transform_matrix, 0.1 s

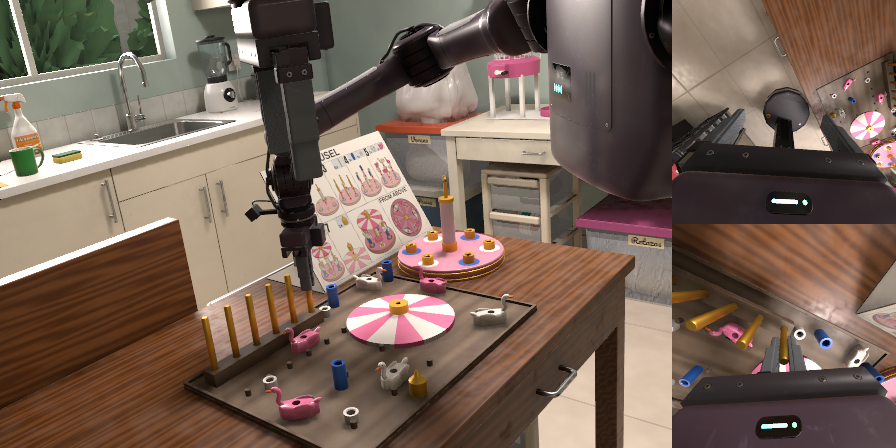R 475 -467 96, 0 0 -100, -25 -97 0, 11. L 444 159 478, 0 0 -100, 21 -98 0, 110. Base. Camera 423 702 586, -1 -95 -31, -99 6 -13
right matrix: 0.969 -0.245 -0.003 0.475 -0.245 -0.969 -0.002 -0.467 -0.002 0.002 -1.000 0.096; gripper: 0.011
left matrix: 0.978 0.208 -0.003 0.444 0.208 -0.978 0.004 0.159 -0.002 -0.004 -1.000 0.478; gripper: 0.110
base: 0.000 0.000 0.000

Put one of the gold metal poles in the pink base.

right matrix: 0.970 -0.245 -0.002 0.475 -0.245 -0.970 -0.001 -0.467 -0.002 0.002 -1.000 0.099; gripper: 0.000
